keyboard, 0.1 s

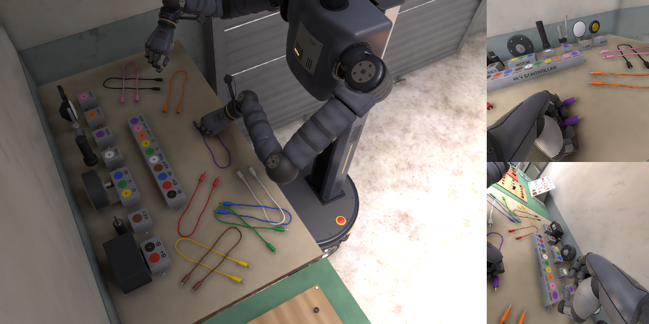R -270 995 1065, -20 95 -24, -20 -28 -94, 12, tips 17 28 106, 17 66 108, 6 44 75, -10 40 66, -21 39 60. L -126 1218 1013, -21 90 39, 88 0 48, 11, tips 18 -28 106, 18 -65 107, 6 -44 74, -10 -40 66, -21 -39 60. Base. Camera 1214, 0 82 57, 100 0 0

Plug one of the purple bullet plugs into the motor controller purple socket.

L> r1 x4 thumb 0 -2 0 index 0 2 0
